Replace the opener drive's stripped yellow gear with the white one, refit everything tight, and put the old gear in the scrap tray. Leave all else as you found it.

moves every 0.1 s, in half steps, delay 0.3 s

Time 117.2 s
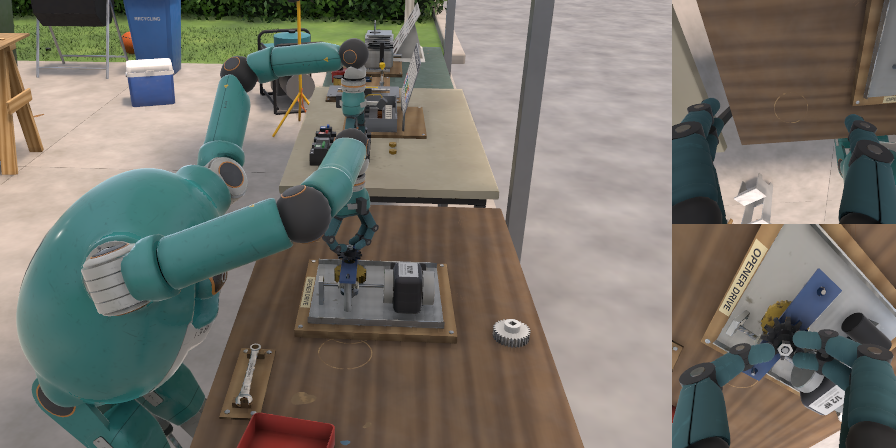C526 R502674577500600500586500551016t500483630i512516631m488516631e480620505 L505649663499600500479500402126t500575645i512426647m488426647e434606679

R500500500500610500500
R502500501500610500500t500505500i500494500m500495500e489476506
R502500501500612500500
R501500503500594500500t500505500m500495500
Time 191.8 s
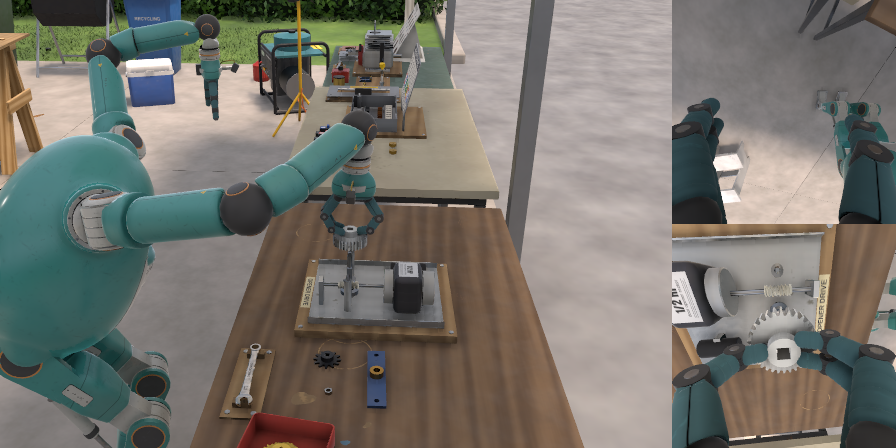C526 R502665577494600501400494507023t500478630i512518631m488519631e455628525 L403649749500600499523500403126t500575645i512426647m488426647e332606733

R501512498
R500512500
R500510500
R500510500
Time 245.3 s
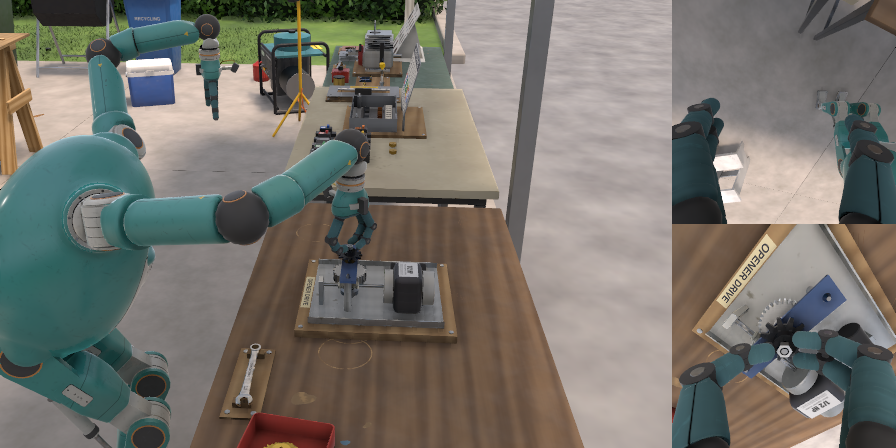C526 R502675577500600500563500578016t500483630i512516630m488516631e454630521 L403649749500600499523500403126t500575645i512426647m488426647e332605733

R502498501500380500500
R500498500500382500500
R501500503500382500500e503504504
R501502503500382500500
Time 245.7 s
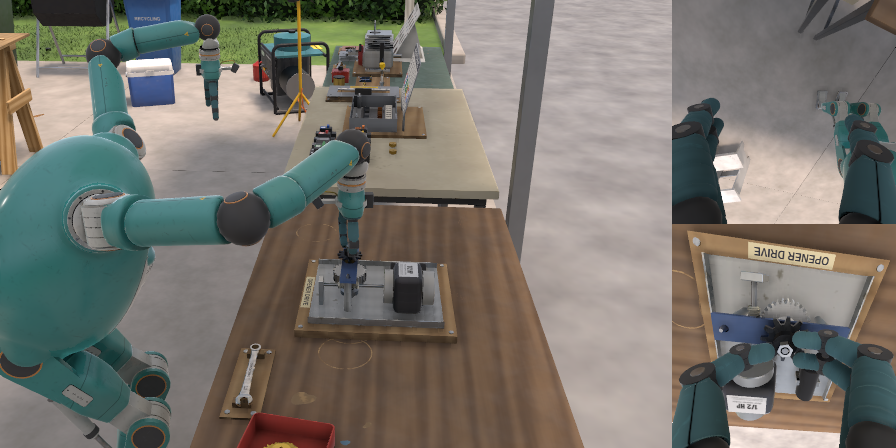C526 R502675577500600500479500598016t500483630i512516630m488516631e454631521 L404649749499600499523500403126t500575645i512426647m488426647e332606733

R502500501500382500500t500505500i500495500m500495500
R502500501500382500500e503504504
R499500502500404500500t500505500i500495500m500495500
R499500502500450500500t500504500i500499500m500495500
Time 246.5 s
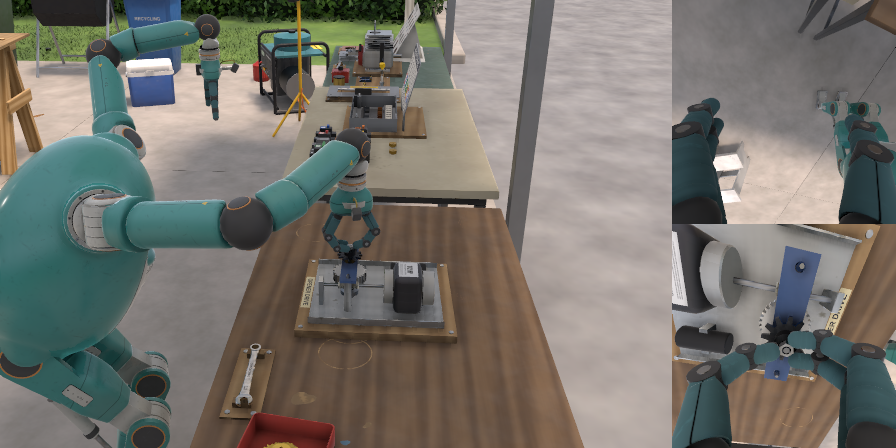C526 R502675577500600499402500481006t500488630i512512631m488510631e455633522 L403649749499600499523500403126t500575645i512426647m488426647e332606733

R501500498500568500500t500505498i500496498m500498498e498494499
R501500498500606500500t500503498m500498498
R499500497500618500500t500503498
R499500497500618500500t500503498m500498499e495490496
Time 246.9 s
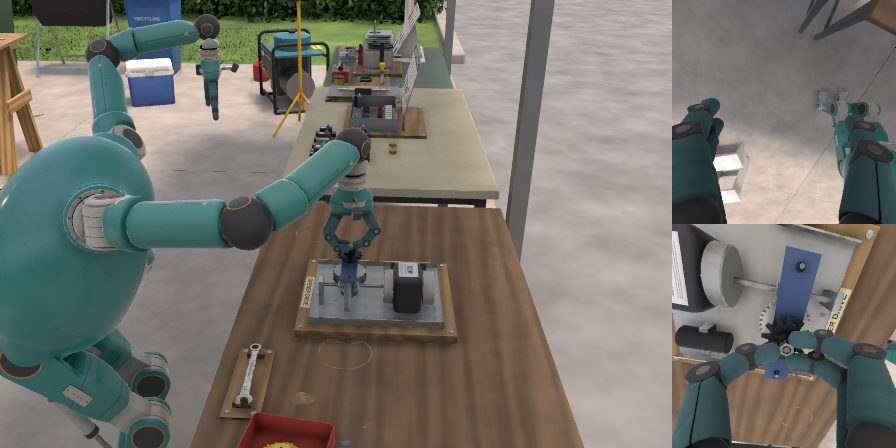C526 R502674577500600500401500486005t500488630i512512631m488508631e455633522 L403649749500600499523500403126t500575645i512426647m488426647e332606733

R498500499500618500500t500504498i500497499
R497500501500618500500m500497499
R497500501500620500500
R497500501500618500500t500505498i500497499e498492499
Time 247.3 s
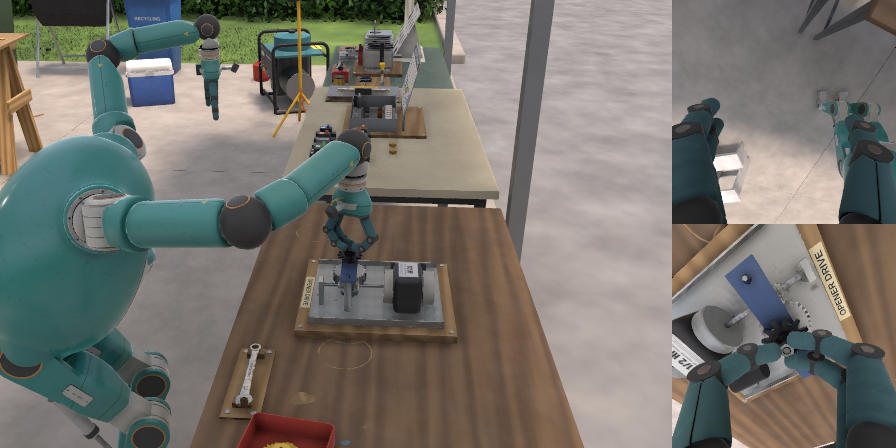C526 R503675577500600500423500564003t500489629i512511630m488507630e454632522 L404649749500600499523500403126t500575645i512426647m488426647e332606733

R497500501500618500500
R496498503500618500500
R498500504500620500500e497488501
R498500504500620500500
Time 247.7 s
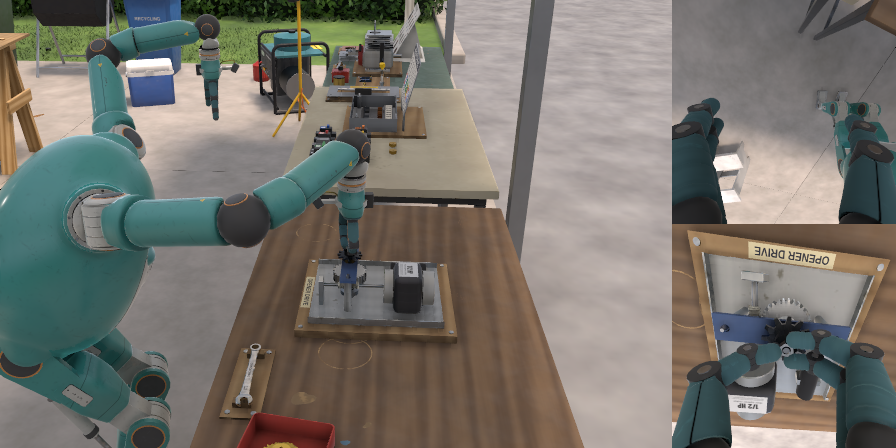C526 R502675576500600500501500600002t500489629i512510630m488507630e454631521 L404649749499600499523500403126t500575645i512426647m488426647e332606733

R500500504500620500500
R500500504500618500500
R502500505500618500500e500490504
R502500505500620500500
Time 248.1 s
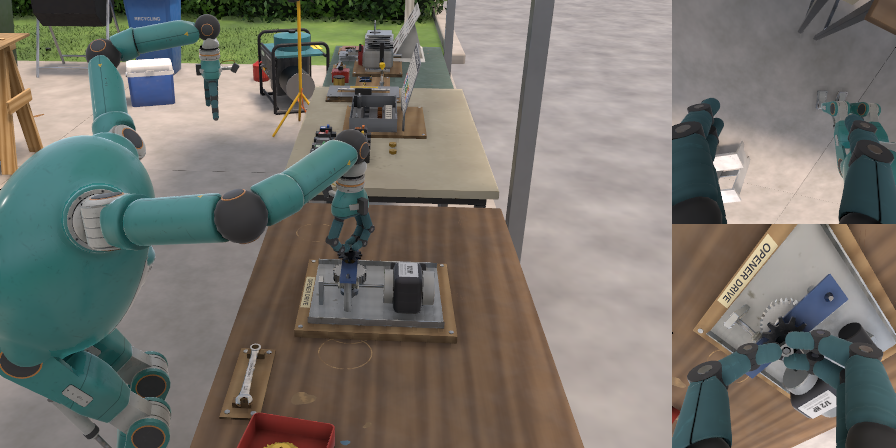C526 R502675576500600501578500562002t500489629i512510630m488507630e453629520 L403649749499600499523500403126t500575645i512426647m488426647e332606733

R503500504500620500500
R503500504500618500500
R505500504498618499500e501492507
R505500503498618499500
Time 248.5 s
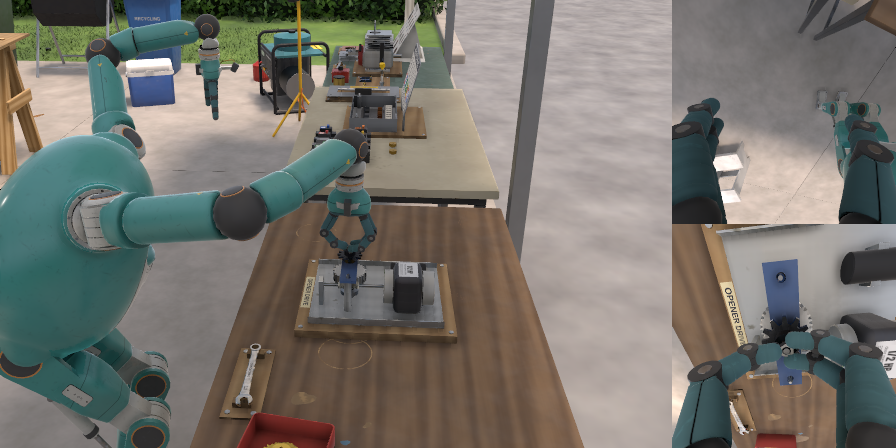C526 R501675577500600501598500478002t500489629i512509630m488507630e453627521 L403649749500600499523500403126t500575645i512426647m488426647e332605733

R504500500500620500500e498488504
R504500500500620500500t500503498i500499499m500498499
R504500500500620500500t500500499i500499500m500499500
R504500500500596500500t500498500i500501500m500501500
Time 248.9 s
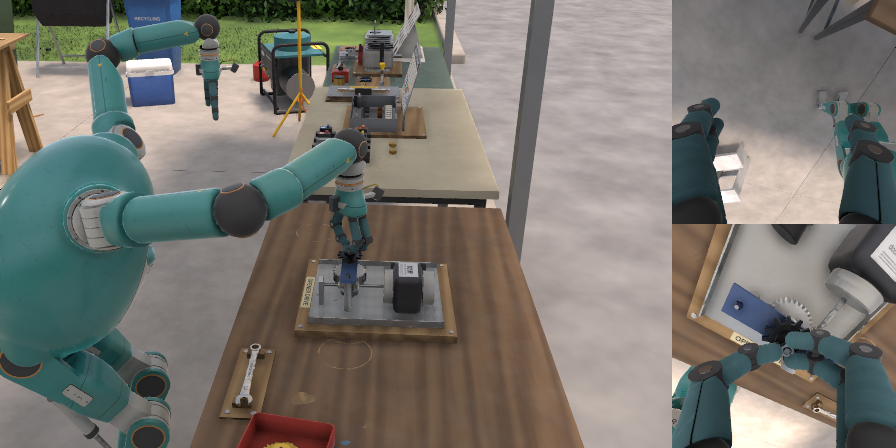C526 R501675577501600500545499411001t500490629i512510630m488507630e453626521 L403649749500600499523500403126t500575645i512426647m488426647e332606733

R503500499500550500500t500497500i500503500m500503500
Rt500496500i500504500m500504500
Rt500495500i500506500m500507500
Ri500506500m500507499
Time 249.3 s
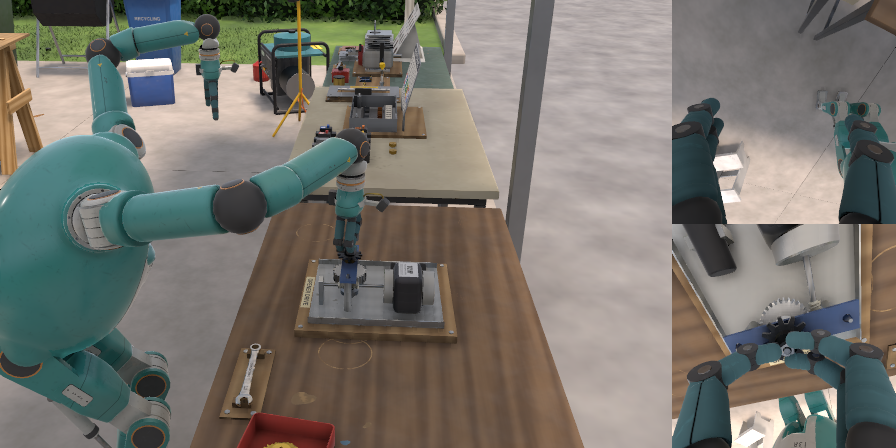C526 R502675578500600500464500407003t500489629i512510630m488508631e453625522 L403649749500600499523500403126t500575645i512426647m488426647e332606733

Ri500502500
R500500500500496500500m500502500
R500500500500462500500e499494502
R498500499500420500500
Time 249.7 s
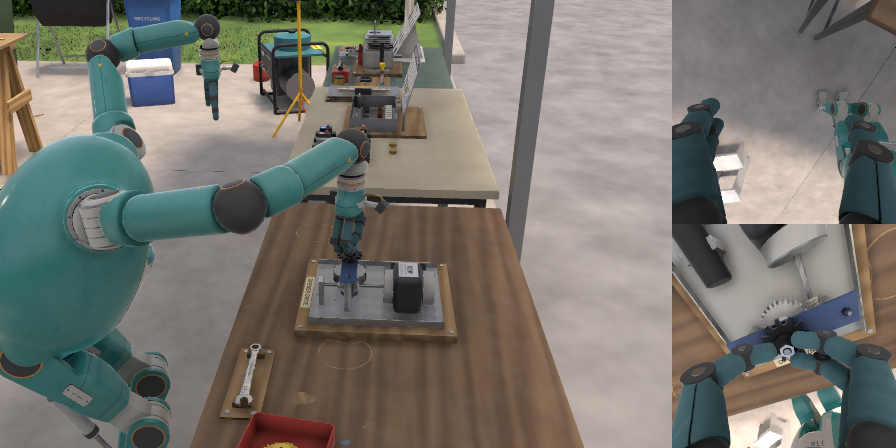C526 R502675577500600500458500409014t500484629i512516630m488514631e453625522 L403649749499600499523500403126t500575645i512426647m488426647e332606733

R497500501500396500500
R498502499500390500500
R498500499500390500500
R498500499500390500500e499502497
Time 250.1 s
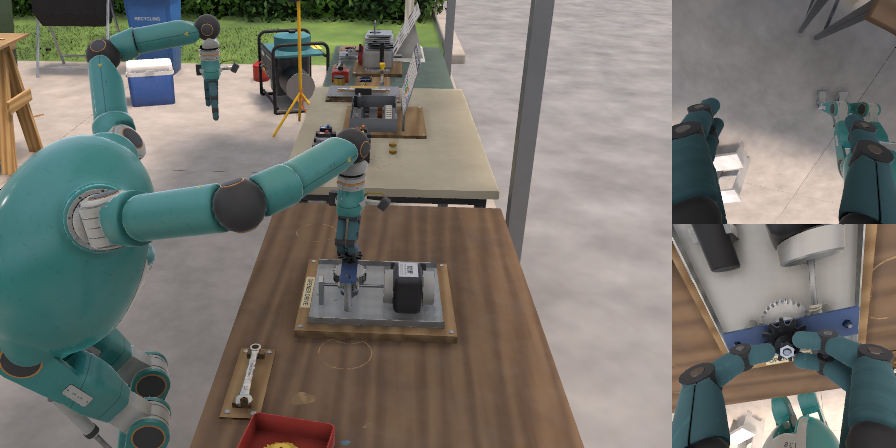C526 R502675577501600500487500401016t500483629i512516630m488516630e453625522 L403649749499600499523500403126t500575645i512426647m488426647e332606733

R498500499500390500500
R498498499500390500500
R501500498500388500500
R501500498500390500500e501506498
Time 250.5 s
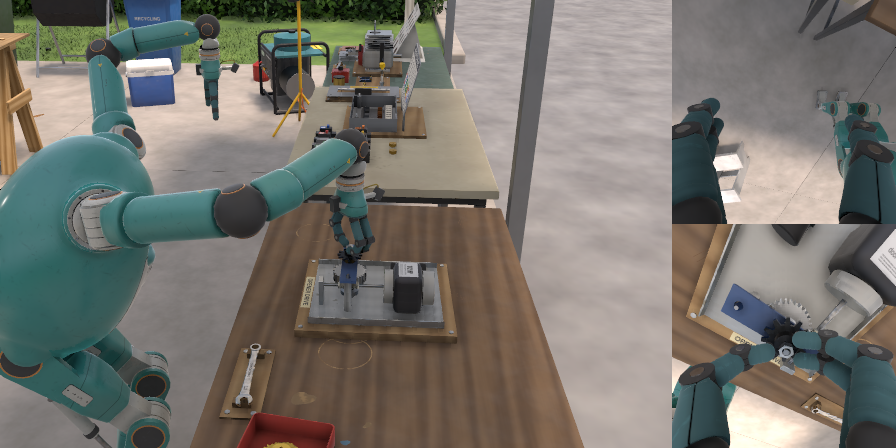C526 R502675577501600500564500423016t500483629i512516630m488516631e453627521 L404649749499600499523500403126t500575645i512426647m488426647e332606733

R501500498500390500500
R501500498502390501500
R501502498499390502500e500504500
R501500498500390500500
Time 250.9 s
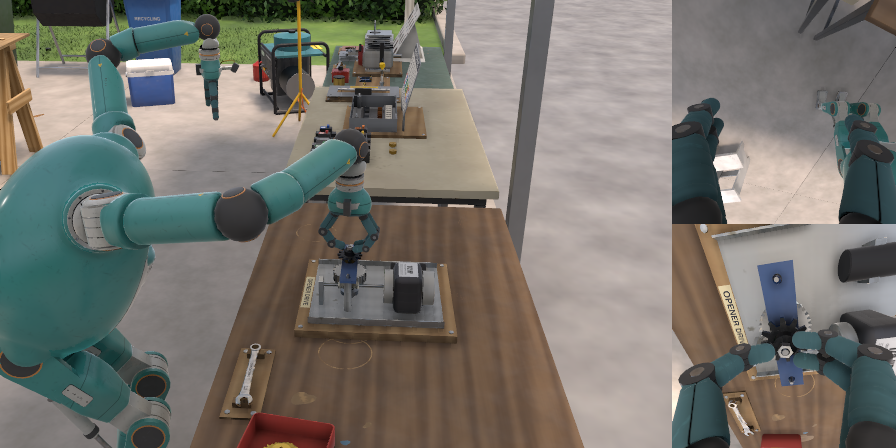C526 R502675577501600500600499495016t500483629i512516630m488516631e453628521 L403649749500600499523500403126t500575645i512426647m488426647e332606733

R500498500500388500500
R501500498500390500500e502504501
R503500499500390500500
R503500499500390500500
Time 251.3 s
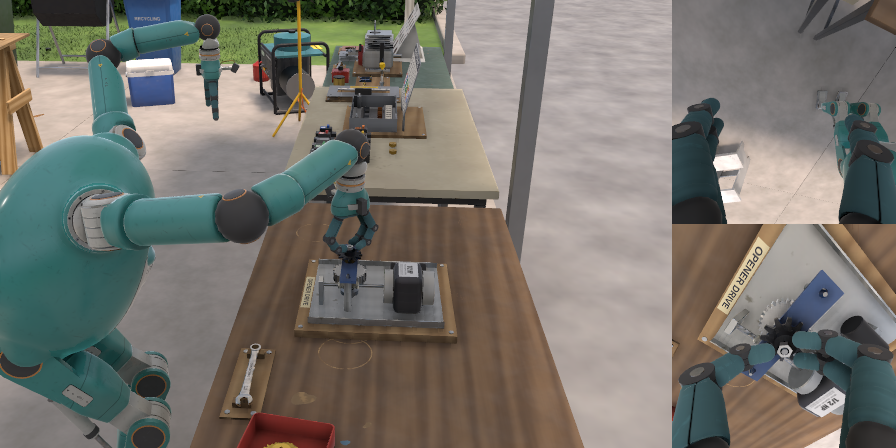C526 R502675577500600501571500570016t500483629i512516630m488516631e453629521 L404649749499600499523500403126t500575645i512426647m488426647e332606733

R502500501500388500500
R502500501500390500500e503502504
R501500503500390500500
R501500503500390500500
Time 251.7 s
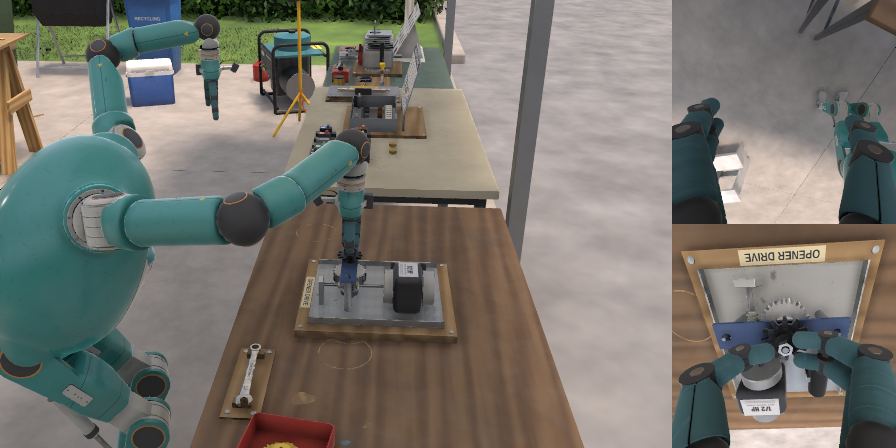C526 R502675576500600500496500600016t500483629i512516630m488516631e454631521 L403649749500600499523500403126t500575645i512426647m488426647e332606733

R502500501500388500500e503504504
R502498501500390500500t500503500i500498500m500498500
R500500500500390500500t500506500i500496500m500495500
R499500502500392500500i500496500e500502500
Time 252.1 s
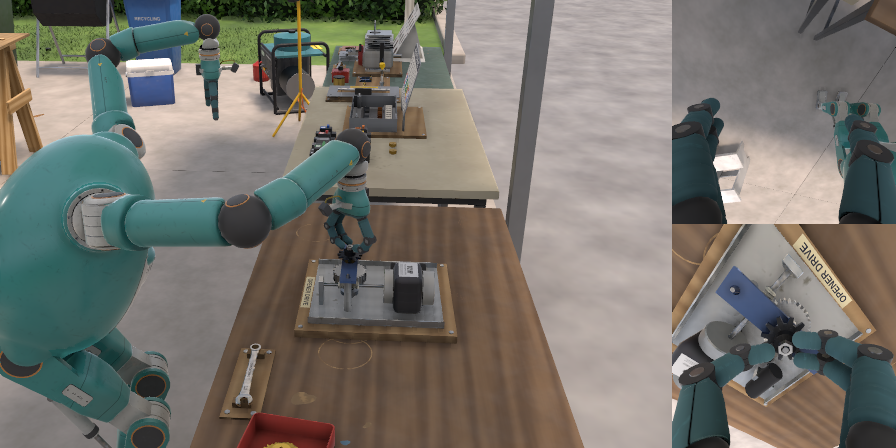C526 R502675577500600500424500565016t500483629i512516630m488516631e455632522 L403649749500600499523500403126t500575645i512426647m488426647e332605733

R499500502500426500500t500504500i500496500m500495500
R500498500500470500500t500503500i500496500m500495500
R500500500t500498500i500495500m500495500
Ri500495500m500495500
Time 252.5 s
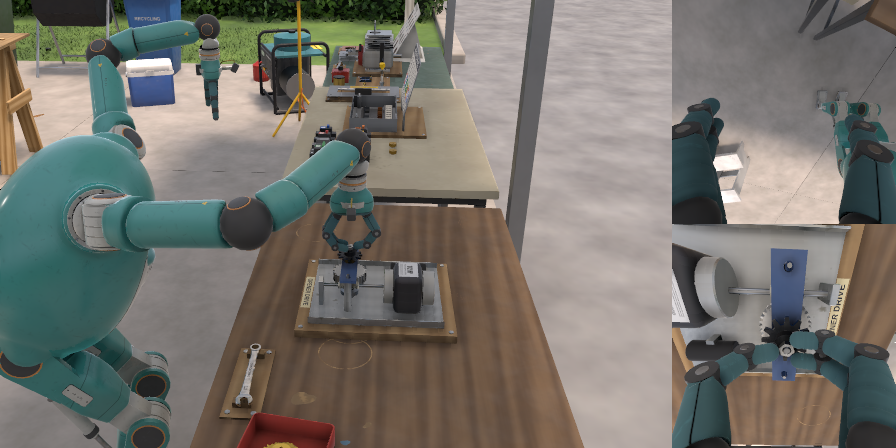C526 R503675577500600500401500488008t500487629i512513630m488513631e455633522 L403649749499600499523500403126t500575645i512426647m488426647e332606733

Rt500500499i500500501m500497500
Rt500503499i500499499m500499499
R502500501500518500500t500505498i500498498m500498498
R501500498500560500500t500506497i500496497m500497497
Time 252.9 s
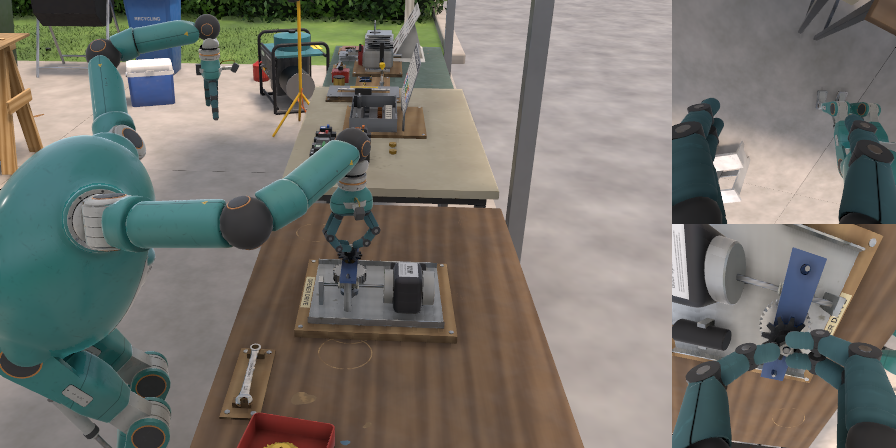C526 R502674577500600499403500475004t500487630i512509631m488508631e455633522 L403649749500600499523500403126t500575645i512426647m488426647e332606733

R501500498500594500500
R501500498500608500500i500496498m500496498e498492499
R498500499500612500500t500504498
R498500499500610500500
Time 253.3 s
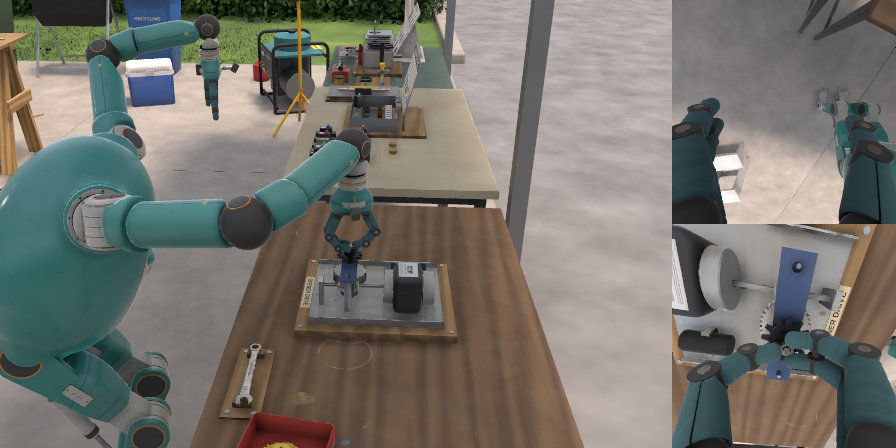C526 R503675577500600500400500495002t500489629i512509630m488508630e455633522 L403649749500600499523500403126t500575645i512426647m488426647e332606733

R498500499500610500500
R497500501500610500500e496488498
R497500501500612500500
R497500501500612500500
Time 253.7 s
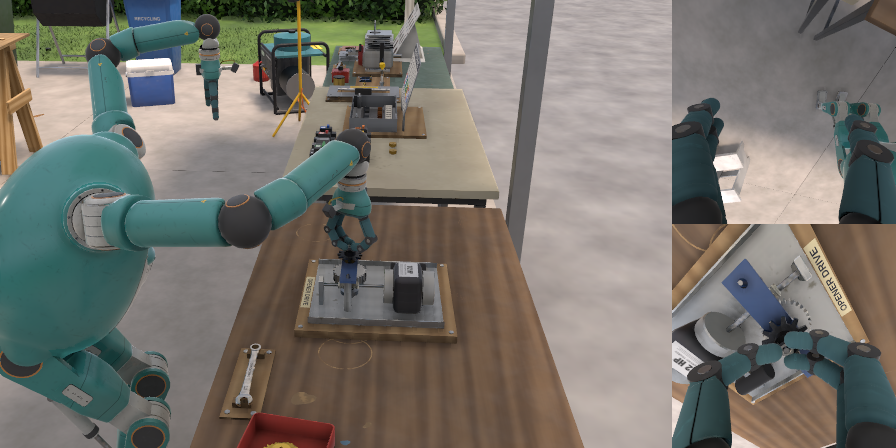C526 R502675576500600500428500569001t500490629i512509630m488507630e454632521 L404649749500600499523500403126t500575645i512426647m488426647e332605733

R499500502499610502500
R499500502500610500500e496492498
R498500504500610500500
R498500504500610500500
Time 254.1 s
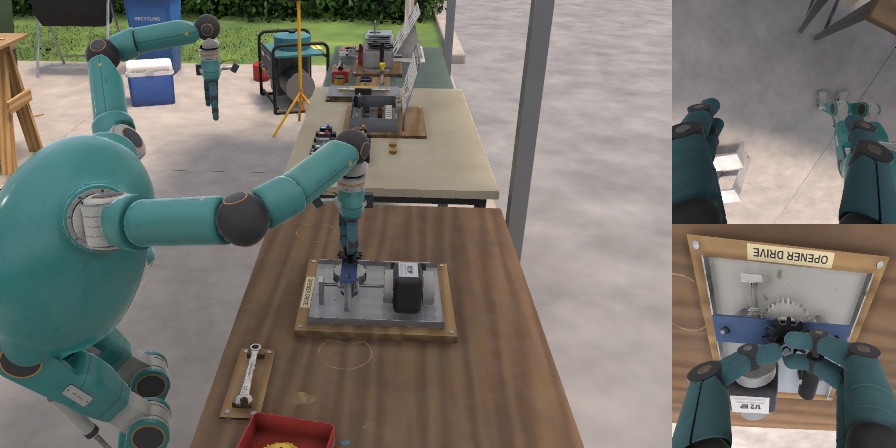C526 R502675576500600500503500600001t500490629i512508630m488507630e454631521 L403649749499600499523500403126t500575645i512426647m488426647e332605733

R500500504500610500500
R500500504500612500500e499492502
R500500504500612500500
R501500503500610500500
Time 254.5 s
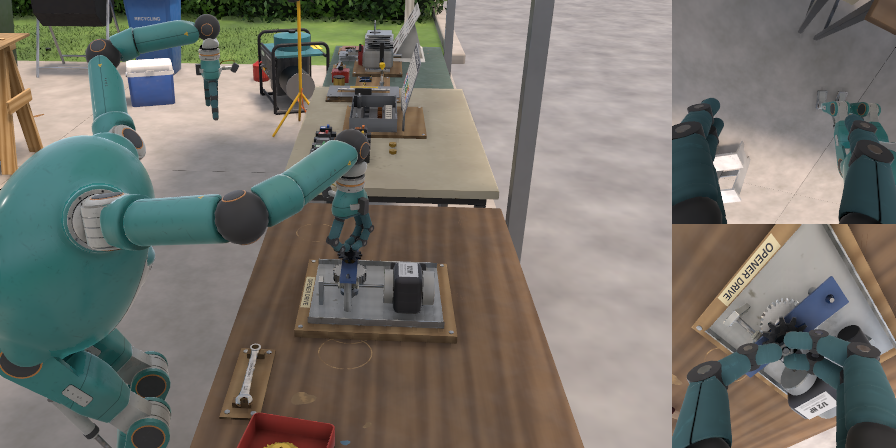C526 R502675576500600501575500566001t500489629i512508630m488507630e453630521 L403649749500600499523500403126t500575645i512426647m488426647e332606733

R503500504500610500500e498488504
R503500504500612500500
R503500504498612499500
R503500504498610499500
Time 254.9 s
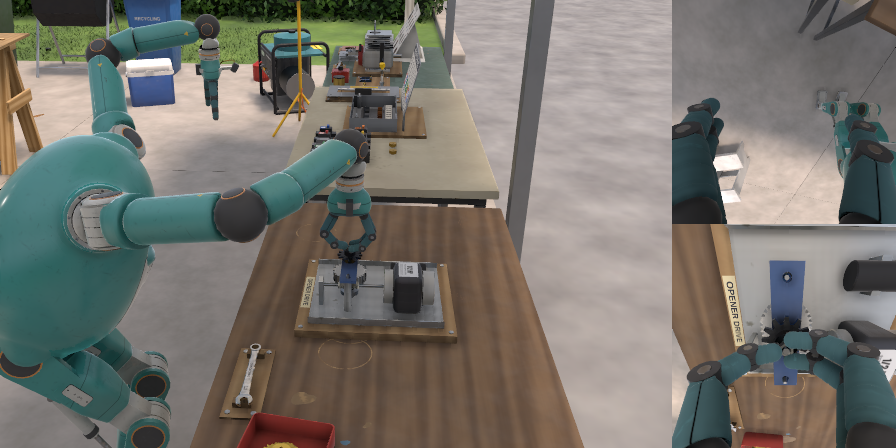C526 R501675577500600501599500489001t500489629i512508630m488507630e453628521 L403649749500600499523500403126t500575645i512426647m488426647e332606733

R504500502500612500500e498488504
R504500502500610500500
R504500500500612500500t500503499i500498499m500498499
R504500500500610500500t500501500i500499500m500499500
